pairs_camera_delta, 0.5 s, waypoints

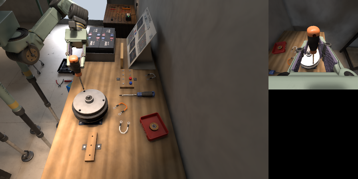R -229 -102 578, 9 95 -30, -99 5 -13, 32. Camera 636, 7 -68 -73

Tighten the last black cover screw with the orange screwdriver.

position x=-1 y=+9 z=+9 grip=-32
